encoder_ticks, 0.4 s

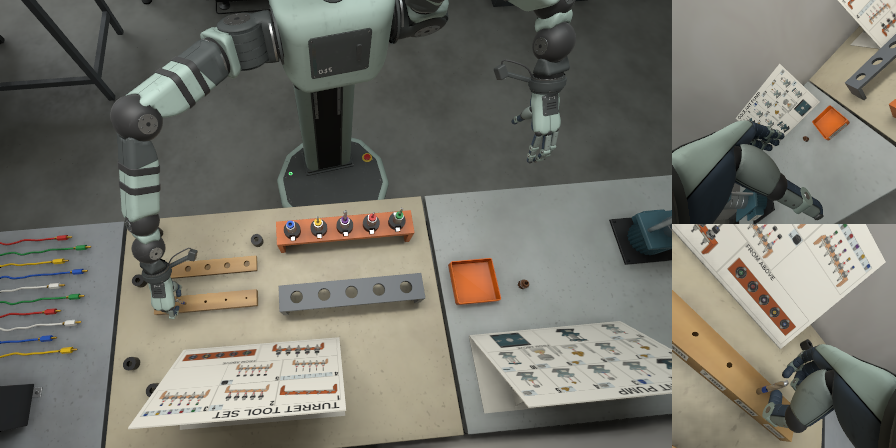R joints 111 51 5 69 -2 -5 -40, 545 -538 64, 0 0 -100, 98 -22 0, 12, tips 14 22 90, 14 57 91, 5 37 62, -9 34 55. L joints 156 -14 -59 124 -56 -11 -15, 430 344 355, 0 0 -100, -100 0 0, 81, tips 13 10 103, 18 -89 104, 3 -89 105, -11 -90 102. Torso joints 759. Base. Camera 785 -162 1087, -33 7 -94, 23 97 0
3310,2630,2103,2835,2020,1990,1591,12,14,22,90,14,57,91,5,37,62,-9,34,55,3819,1885,1377,3456,1410,1923,1877,81,13,10,103,18,-89,104,3,-89,105,-11,-90,102,759,0,0,2048

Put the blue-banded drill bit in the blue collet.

3300,2628,2107,2828,2017,1987,1594,10,14,24,90,14,55,91,5,37,62,-9,34,56,3819,1885,1377,3456,1410,1923,1877,81,13,10,103,18,-89,104,3,-89,105,-11,-90,102,759,0,0,2048
